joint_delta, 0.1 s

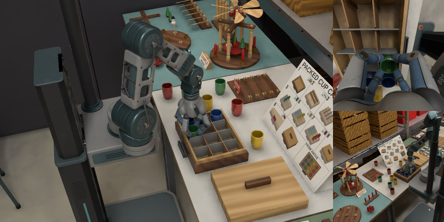R joints 85 -114 8 138 0 34 -107, 305 -35 77, 0 1 -100, -72 69 0, 43, tips 0 -30 156, 29 0 157, 0 32 157, -30 0 157. Torso joints 590. Base. Camera -5 -1197 1142, 14 77 -63, 97 -24 -7

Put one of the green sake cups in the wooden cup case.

R500500498500500502500501t500498500i501500501m500501501r498500500 B500500500
